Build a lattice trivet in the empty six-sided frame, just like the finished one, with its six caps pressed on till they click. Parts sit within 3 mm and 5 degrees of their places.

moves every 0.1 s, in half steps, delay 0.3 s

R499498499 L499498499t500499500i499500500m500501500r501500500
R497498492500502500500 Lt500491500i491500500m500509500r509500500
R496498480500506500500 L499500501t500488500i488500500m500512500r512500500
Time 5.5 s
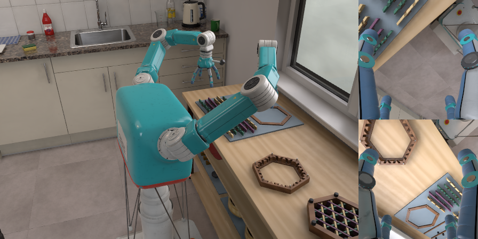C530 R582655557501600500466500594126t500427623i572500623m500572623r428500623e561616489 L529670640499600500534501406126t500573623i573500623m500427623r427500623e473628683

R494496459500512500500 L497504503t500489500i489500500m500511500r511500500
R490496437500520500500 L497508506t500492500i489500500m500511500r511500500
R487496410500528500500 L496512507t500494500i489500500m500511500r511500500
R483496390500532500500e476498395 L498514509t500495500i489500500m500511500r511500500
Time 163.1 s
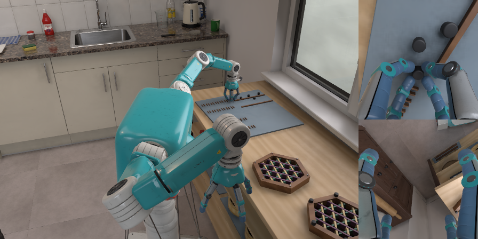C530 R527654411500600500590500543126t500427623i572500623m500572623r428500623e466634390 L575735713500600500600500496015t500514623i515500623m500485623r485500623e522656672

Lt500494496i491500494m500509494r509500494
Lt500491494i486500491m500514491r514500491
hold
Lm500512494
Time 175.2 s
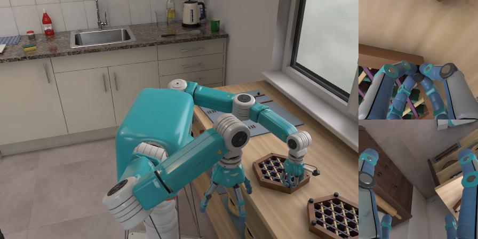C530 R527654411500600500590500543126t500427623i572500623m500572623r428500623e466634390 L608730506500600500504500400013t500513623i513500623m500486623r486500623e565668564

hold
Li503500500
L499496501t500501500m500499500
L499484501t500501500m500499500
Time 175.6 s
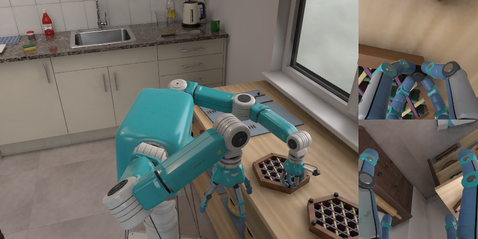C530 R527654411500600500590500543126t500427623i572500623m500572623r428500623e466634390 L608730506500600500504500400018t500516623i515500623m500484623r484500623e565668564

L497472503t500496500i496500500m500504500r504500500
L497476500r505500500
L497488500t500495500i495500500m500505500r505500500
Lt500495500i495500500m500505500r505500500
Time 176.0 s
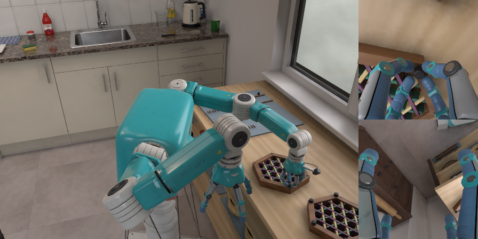C530 R527654411500600500590500543126t500427623i572500623m500572623r428500623e466634390 L608726507500600500504500400016t500515623i516500623m500485623r485500623e566667565

Lt500495500i495500500m500505500r505500500
Lt500495500i495500500m500505500r505500500
L499500501t500495500i494500500m500505500r506500500
L499504501t500495500i494500500m500506500r506500500
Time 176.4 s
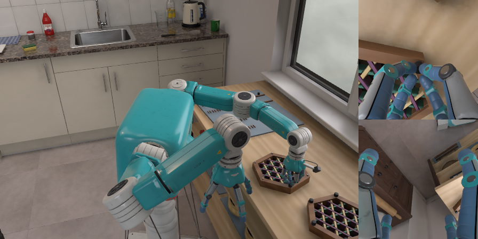C530 R527654411500600500590500543126t500427623i572500623m500572623r428500623e466634390 L608726507500600500504500400006t500509623i511500623m500490623r489500623e566666565

L500508500t500497499i496500499m500503499r504500499
L500510500t500494497i492500496m500508496r509500496
L499514501t500492495i488500493m500512493r513500493
Lt500491495i487500492m500513492r514500492
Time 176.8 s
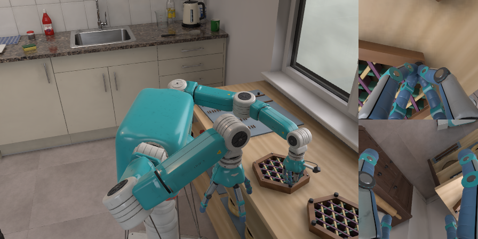C530 R527654411500600500590500543126t500427623i572500623m500572623r428500623e466634390 L608726507500600500504500400001t500507624i508500625m500492625r492500625e566667565

Lt500490494i485500491m500515491r515500490
Lt500489494i484500491m500516491r517500490
Lt500492496i489500494m500511494r512500493
L500510500
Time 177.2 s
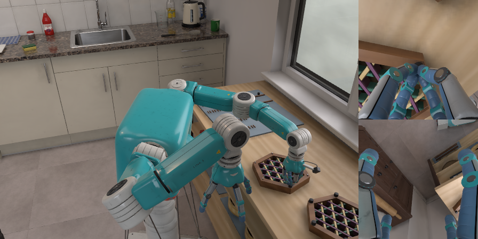C530 R526654411500600500590500543126t500427623i572500623m500572623r428500623e466634390 L608727507501600500504500400001t500507624i508500624m500492624r491500625e566667565

L500502500
L499490501
L499476501
L500466500i489500494m500511494r512500494
L499468499t500492495i488500493m500512493r513500493
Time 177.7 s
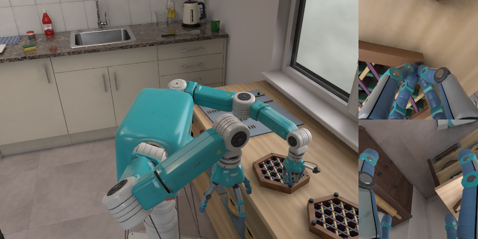C530 R527654410500600500590500543126t500427623i572500623m500572623r428500623e466635390 L608726507500600500504500400000t500506624i507500624m500494624r493500624e566667565

L497476500t500491495i486500492m500513492r514500492
L499486501t500490494i485500491m500514491r515500491
Lm500515491r516500491
Li485500491
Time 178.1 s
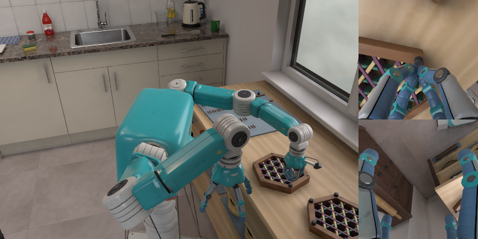C530 R527654410500600500590500543126t500427623i572500623m500572623r428500623e466634390 L608720507500600501504501400000t500506623i507500624m500494623r493500624e566663565

Lt500496498i493500497m500506497r507500497
Li494500497
Lm500506497 B499500496
Lr507500496 B498500489
Lt500496497 B497500481
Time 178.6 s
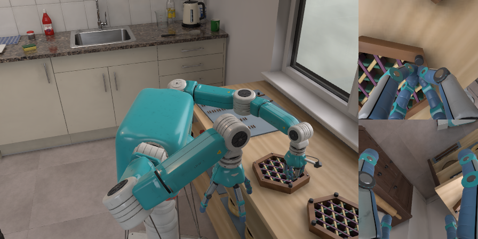C530 R527654411500600500590500543126t500427623i572500623m500572623r428500623e466634390 L608720507500600501504500400000t500506624i508500624m500494624r492500624e566663565

B496500473
L496496499 B494499466
R497498500 B493498459
R496498499 L499496499 B492497453
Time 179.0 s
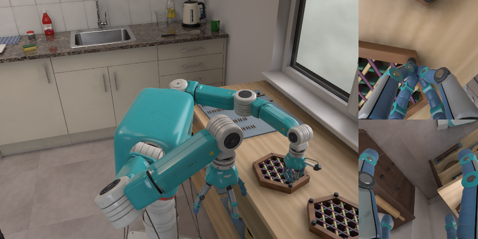C530 R519654409500600500592500539126t500427623i572500623m500572623r428500623e458635391 L606720501500600500499500400000t500506623i508500624m500493624r492500624e566663561

B491495446
L499498499 B491494438
L499498499m500506496 B490492430
Li494500496r506500496 B489491424
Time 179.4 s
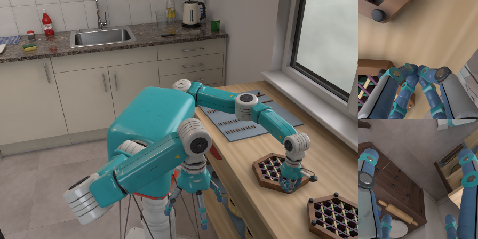C530 R496654405500600500597500524126t500427623i572500623m500572623r428500623e436635396 L596720483500600500484500401000t500506623i508500624m500493624r492500624e566663550

L500498500 B488489416
Lt500496498m500506497 B487487407
L499496499i494500497 B487485400
B487483394
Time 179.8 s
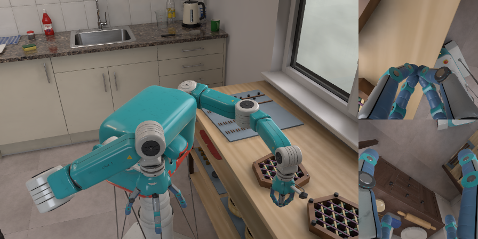C530 R473654405500600500600500509126t500427623i572500623m500572623r428500623e409635407 L583720466500600500468501405000t500506623i508500624m500493623r492500624e563663536

Lr506500497 B487481393
R499498501 L500498500 B487478394
B487476394
B487473395
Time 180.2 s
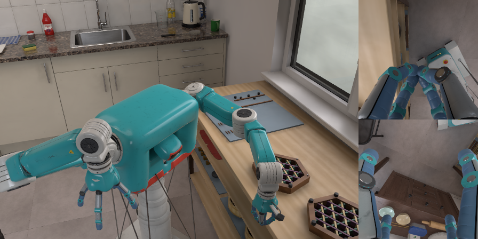C530 R439654411500600500599500486126t500427623i572500623m500572623r428500623e377635428 L560720445501600500447501415000t500506623i508500624m500493623r492500623e557663517

Li494500497 B486471396
B487468401
B487466403
Lt500497498 B488463409
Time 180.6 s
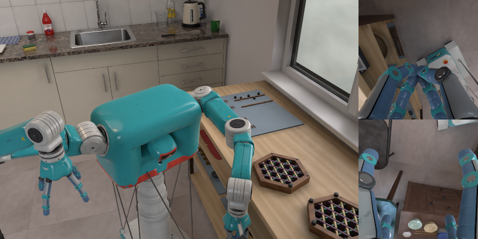C530 R407654425500600500593500463126t500427623i572500623m500572623r428500623e351635456 L533720429501600500429501430000t500506623i508500624m500493623r492500623e547663500

R500498500 B488461418
B489458424
L501498501m500505497 B489456432
B490454442
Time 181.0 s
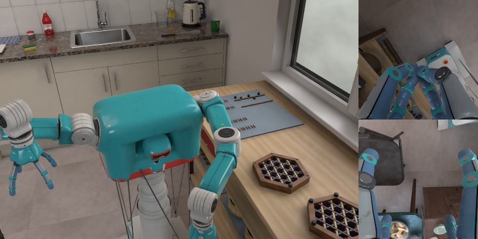C530 R382654442500600500582500443126t500427623i572500623m500572623r428500623e335635484 L506720419501600500415500447000t500507623i508500624m500493623r492500623e535663485

B490452451
B491451455
L501496501 B492450456
R499496504 B495449461
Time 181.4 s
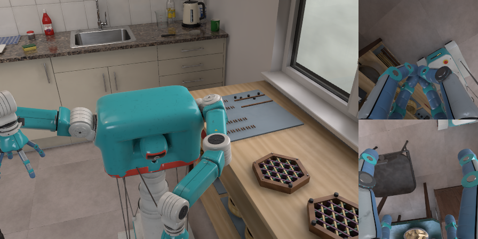C530 R370654455500600500574500433126t500427623i572500623m500572623r428500623e328635503 L489720416501600500409501459000t500507623i508500624m500493623r492500623e527663478

B497448469
L499498501 B500447487
L506498500 B500446504
R501496501 B499446521
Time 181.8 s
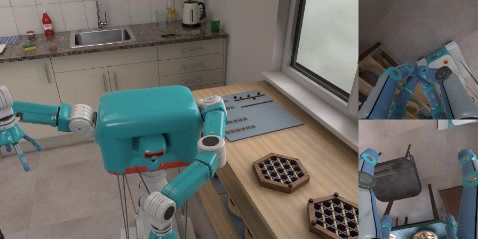C530 R363654464500600500569500428126t500427623i572500623m500572623r428500623e325635514 L479720416501600500406500465000t500507623i508500624m500493623r492500623e522663475

B498448524
L499498501i495500497 B497449526
B497451535
R501496501 L503498503 B496452543
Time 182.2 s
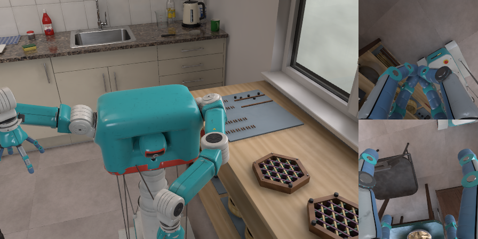C530 R371654457500600500576500435126t500427623i572500623m500572623r428500623e328635504 L492720421501600500410500457000t500507623i508500624m500493623r492500623e528663483

R503496500 Lt500497498r505500497 B494454549
B493456553
B492459553
L500498500 B491462553
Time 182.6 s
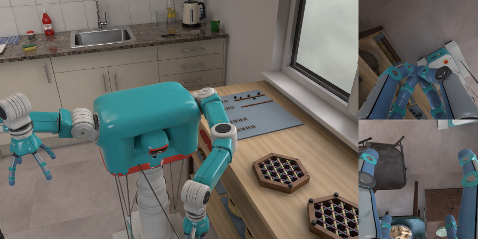C530 R388654445500600500587500450126t500427623i572500623m500572623r428500623e337634483 L514720432501600500420500440000t500507623i508500623m500493623r492500623e538663500

R501498501 B489465551
B489468546
B489471538
Lt500502500i501500500m500499500r498500500 B490473532
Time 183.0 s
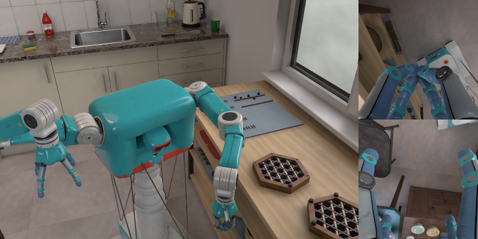C530 R414654434500600500596500473126t500427623i572500623m500572623r428500623e353634461 L539720452501600500437500423000t500507623i508500623m500493623r492500623e545663522

Li500500499m500500499r499500499 B491475522
Lt500499498i496500497m500504497r503500497 B493477513
R496498502 Lt500496497i492500496m500507496r508500496 B495478505
L497496500t500493495i488500493m500512493r512500493
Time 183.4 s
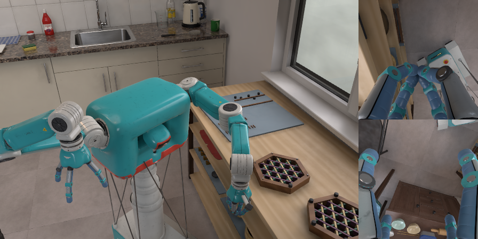C530 R426654432500600500599500484126t500427623i572500623m500572623r428500623e364634450 L548720464500600500446500416002t500508623i509500623m500492623r490500623e547663536

Lt500499499i496500498m500504498r504500499
Li497500499m500503499r503500499
hold
Lm500503498
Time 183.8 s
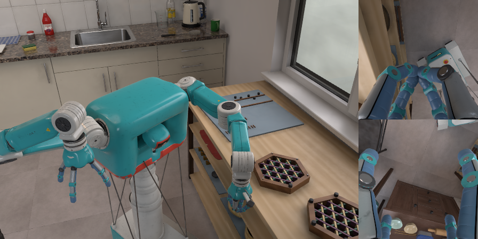C530 R426654432500600500599500484126t500427623i572500623m500572623r428500623e365634450 L548720465500600500446500416000t500507621i508500622m500494622r492500622e546663537

hold
hold
B500500500
hold
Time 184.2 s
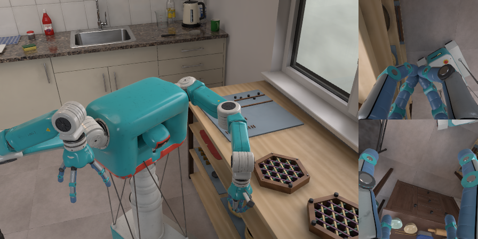C530 R426654432500600500599500484126t500427623i572500623m500572623r428500623e365634450 L548720465501600500446501416001t500508621i508500623m500493622r492500623e546663537

hold
hold
hold
hold
